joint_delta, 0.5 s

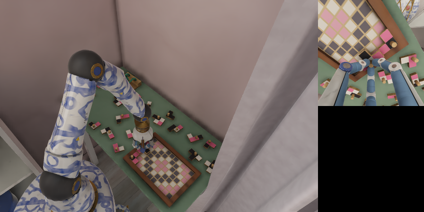R joints 21 39 -24 125 39 24 -135, 337 -243 811, 0 0 -100, 53 85 0, 7, tips 0 -12 146, 10 6 146, -10 6 146. Torso joints 545. Base. Camera -230 -248 1784, 64 -7 -77, -7 -100 3

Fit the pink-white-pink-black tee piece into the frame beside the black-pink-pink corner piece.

R510506505494499497492493t500507497i491495495m509495495 B500500500
